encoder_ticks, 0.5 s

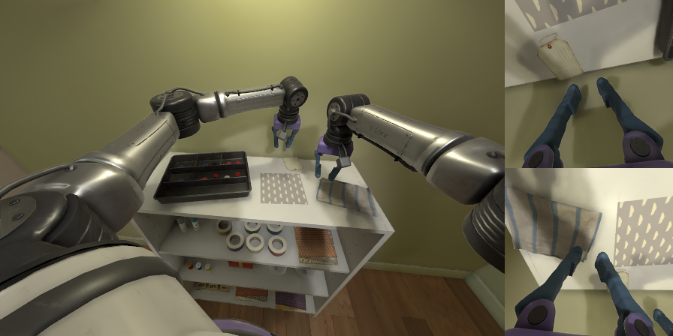R joints 96 -22 -101 29 -79 86 -144, 582 116 71, 7 1 -100, -25 97 -1, 24. L joints 92 37 -88 73 75 -89 71, 644 307 88, 23 17 -96, -58 82 0, 28. Torso joints 268. Camera 109 52 420, 63 47 -62, 60 -80 0
3139,1801,904,2381,1149,3022,408,24,3096,2469,1049,2877,2898,1041,2853,28,268

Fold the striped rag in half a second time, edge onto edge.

3094,1803,885,2387,1131,2982,414,24,3096,2469,1049,2877,2898,1041,2853,28,268
